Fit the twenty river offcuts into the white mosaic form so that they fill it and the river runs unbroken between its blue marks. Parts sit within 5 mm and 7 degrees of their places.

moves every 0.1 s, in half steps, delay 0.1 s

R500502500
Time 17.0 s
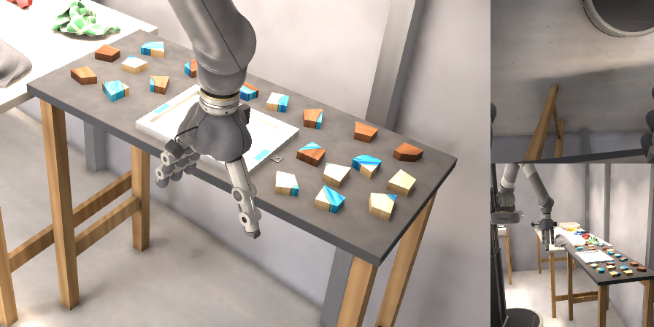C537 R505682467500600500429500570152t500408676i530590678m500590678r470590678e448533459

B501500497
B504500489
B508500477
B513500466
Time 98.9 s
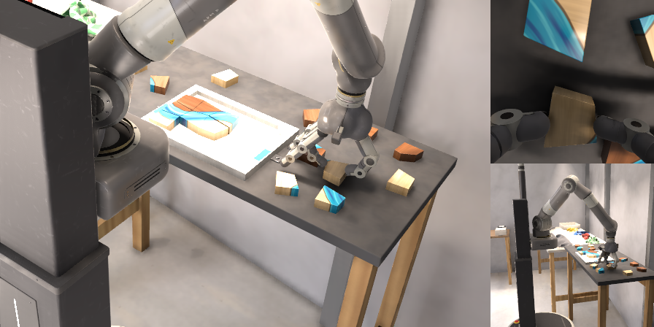C537 R573725553500600500407500538040t500467659i530607671m500530660r470608669e522586508

R467460513500528500500r500492505
R446466524500546500500i500499500r500492504
R428478532500562500500i500499500r500495502
R420490537499570502500
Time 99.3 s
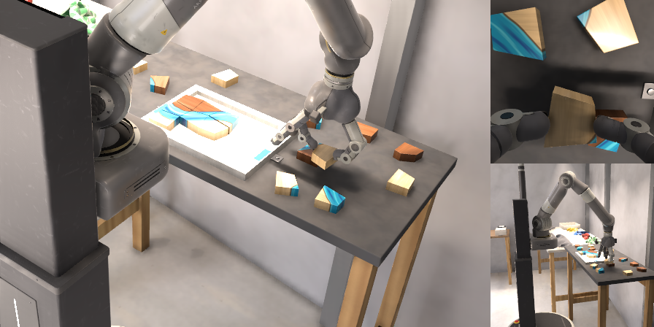C537 R564717556500600500421500562040t500467659i530605672m500530660r470599675e513579510

R419498536499572502500i500496502r500497501
R417500535500574500500
R416500536500574500500i500494503
R415502538501574503500
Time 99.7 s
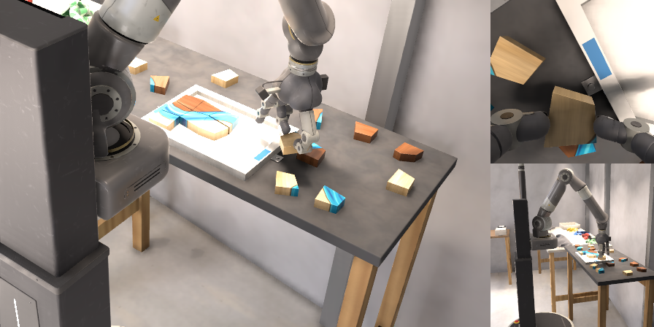C537 R545716564501600500466500594040t500467659i530602673m500530660r470596676e502572518

R417504539501574503500i500496502
R418504537500574500500i500496502
R418502537500572500500
R425506532502564501500
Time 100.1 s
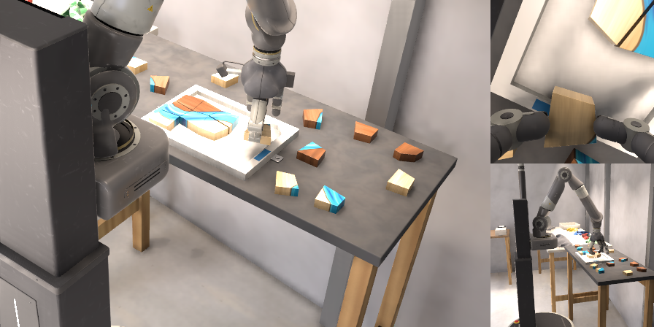C537 R527716573500600500522500597040t500467659i530597675m500530660r470595676e491569526

R438510526501554503500
R460512516499536502500
R481512509500518500500
R492508505
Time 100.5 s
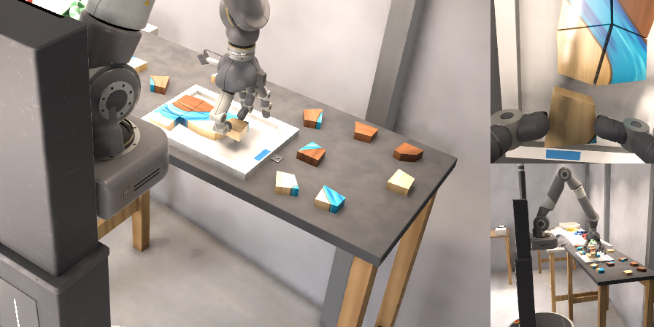C537 R515718578500600500555500584040t500467659i530596676m500530660r470595676e484568531

hold
R500502500500500500500
hold
hold
R500506500502500504500
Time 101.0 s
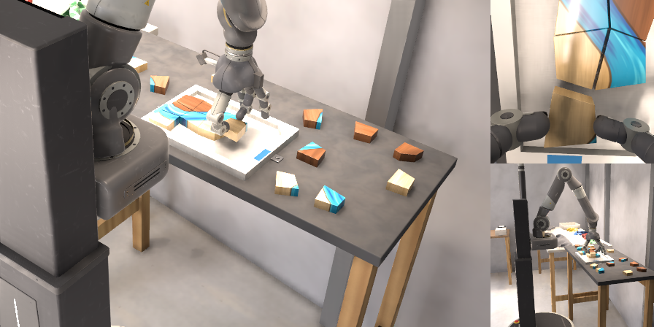C537 R515718578500600500556500583040t500467659i530596676m500530660r470595676e484568532

R500510500504502505500
R500512500
R499514502
R498516503
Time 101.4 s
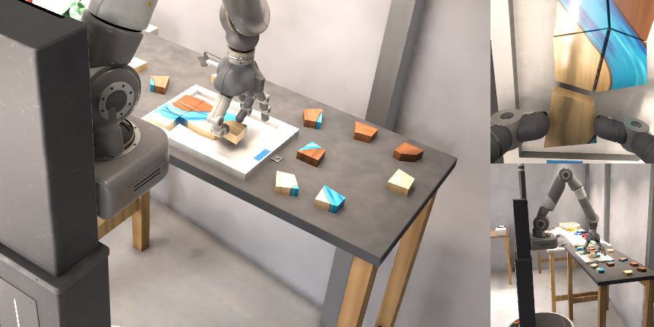C537 R514720578498600502556500583040t500467659i530596676m500530660r470595676e486569532

R499514502
R500512500
R498514499
R499518502
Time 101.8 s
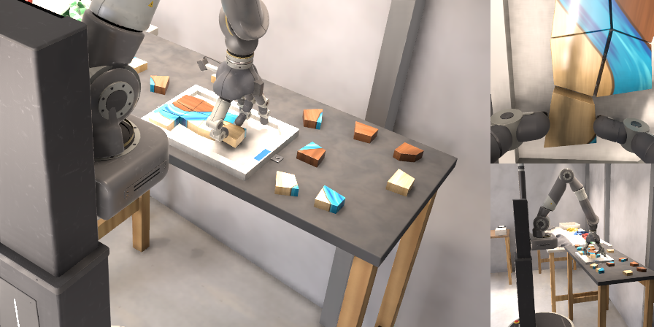C537 R514723578498600502556500583040t500467659i530596676m500530660r470595676e488570534

R499518502
R499514502
hold
R500504500
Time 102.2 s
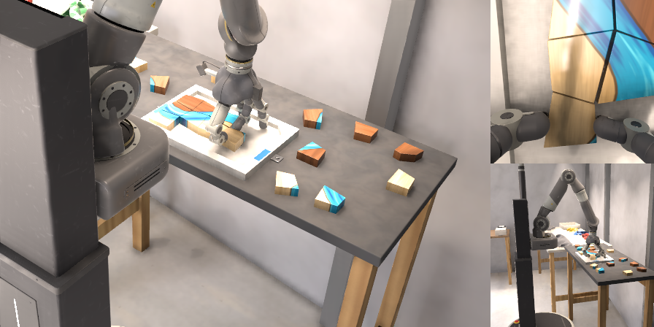C537 R514726579498600502556500583040t500467659i530596676m500530660r470595676e490572536

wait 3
Rt500504499m500494498
Rt500499500m500499500
Rt500498500m500502500
Rt500497500m500503500
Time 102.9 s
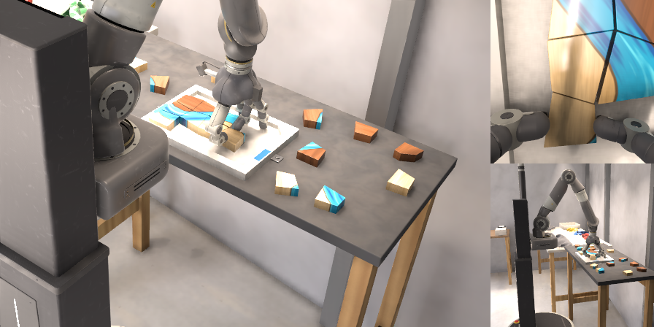C537 R514726579498600502556499583041t500466659i530596676m500530660r470595676e490572536

Rt500496500m500504500
Rt500497500i500514492r500514493
Rt500499500i500520488r500520489
Ri500522486r500520488
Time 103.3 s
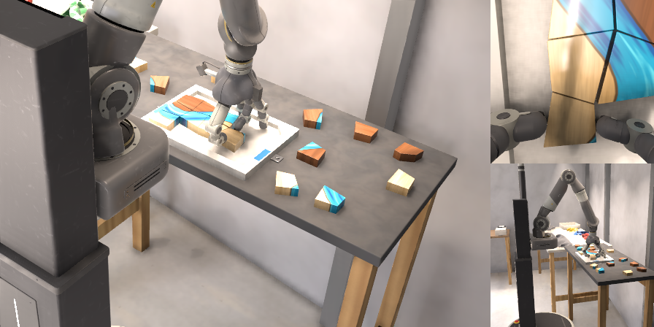C537 R514726579498600502556499583047t500463659i530599675m500534660r470598675e490572536

R500498500i500515489r500515489
R500492500i500509492r500511491
R504484500500498500500t500500499i500504496
R512478503500492500500i500503497
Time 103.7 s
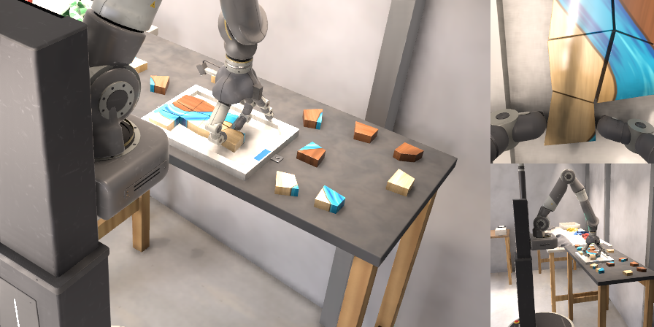C537 R514724579498600502556500583048t500463659i530619662m500534660r470621660e489571535

R534476509500478500500i500503497r500502498
R565476515500458500500
R597482520498440499500i500503497r500501499
R617492525498426499500i500504497
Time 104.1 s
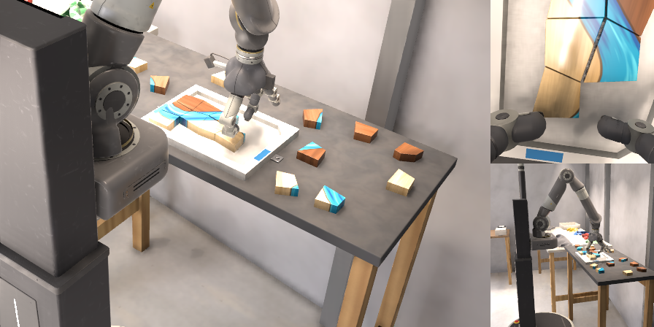C537 R522719581498600502541499591048t500463658i530617663m500534660r470624657e491571532

R627498529500420500500
R629500530501420498500
R629502530502420497500i500505496
R628502527502420497500i500505496
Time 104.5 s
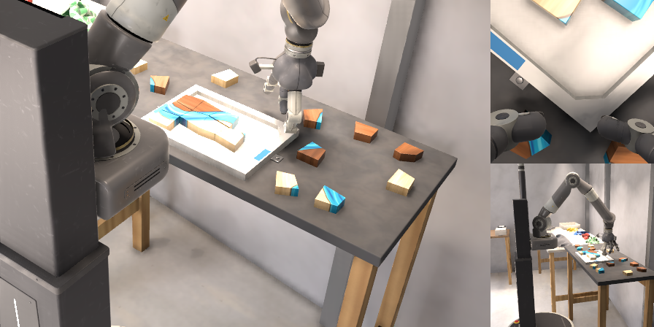C537 R549717587498600500483500599048t500463658i530620662m500534660r470624657e507580531

R626504526501422498500i500504496
R621504527501424498500e571572493
R614506528502428497500i500503497e565574492
R605508523502434497500i500503497
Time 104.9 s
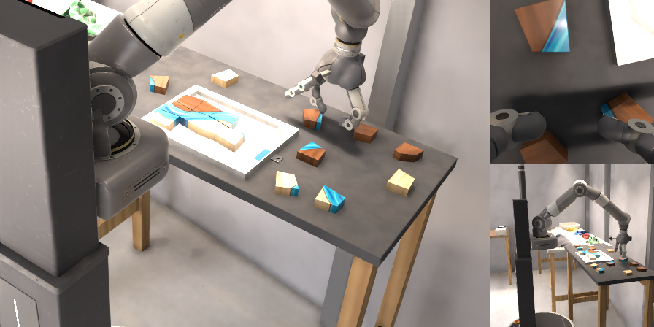C537 R580718594498600499425499566048t500463658i530621660m500534660r470624657e528600530

R584512519502446497500
R550512513502466497500
R522510506502484497500
R508506502i500503497
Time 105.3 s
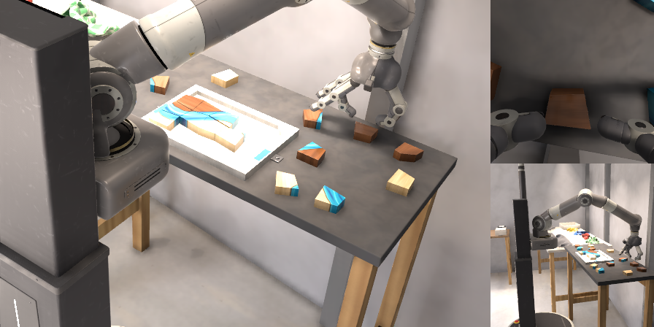C537 R595720597499600500408499538048t500463658i530621661m500534660r470624657e534610532

R501504503
hold
Ri500503497
hold
